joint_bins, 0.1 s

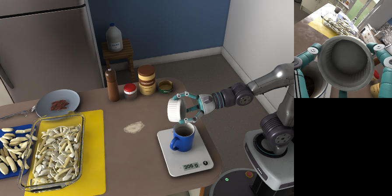R joints 5 -11 126 -14 84, 480 -34 183, 98 -8 -20, -6 -99 10, 84, tips 0 -47 124, 43 25 123, -43 25 123. Torso joints 495. Camera 699 601 856, -12 -73 -67, -98 21 -5

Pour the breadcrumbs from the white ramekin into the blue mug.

132 129 115 153 151 146 128 128 128 128 128 128 128 128 128 128
